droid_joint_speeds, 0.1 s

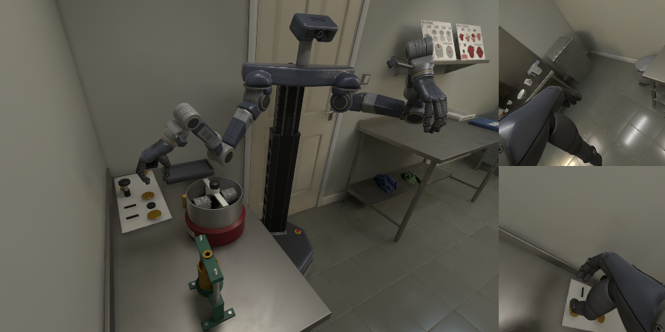R joints 46 54 -11 80 -16 -102 33, 456 -600 293, 0 -4 -100, 20 -98 4, 39, tips 15 20 124, 24 73 125, 7 74 125, -10 40 66, -21 39 60. L joints 47 95 -39 94 70 -113 35, 488 253 499, 0 0 -100, -100 0 0, 96, tips 15 12 123, 21 -106 124, 4 -106 125, -13 -107 122, -28 -104 102. Torso joints 649. Base. Camera 1158 -386 734, -86 12 -49, 12 99 4

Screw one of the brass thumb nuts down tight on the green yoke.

[0.41, -0.19, 0.17, 0.17, 0.09, 0.20, -0.33, 0.60, 0.000, 0.000, 0.000, 0.000, 0.000, 0.000, 0.000, 0.000, 0.000, 0.000, 0.000, 0.000, 0.000, 0.000, 0.000, 0.00, 0.00, 0.00, 0.00, 0.00, 0.00, 0.00, 0.00, 0.000, 0.000, 0.000, 0.000, 0.000, 0.000, 0.000, 0.000, 0.000, 0.000, 0.000, 0.000, 0.000, 0.000, 0.000, 0.001, 0.000, 0.000, 0.00]
